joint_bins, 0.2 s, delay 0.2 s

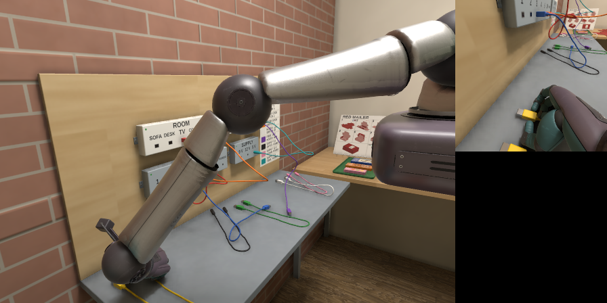R joints -36 102 9 39 106 -62 5, 636 257 820, 59 3 -81, 6 -100 0, 10, tips 18 29 106, 18 65 108, 6 44 74, -10 41 67, -21 39 61. Torso joints 908. Base. Camera 80 568 1278, 61 -76 -24, -79 -62 -4

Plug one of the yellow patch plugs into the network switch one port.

128 128 128 128 128 128 128 8 128 130 128 128 126 128 128 128 128 128 128 127 128 128 127 128 128 128 128
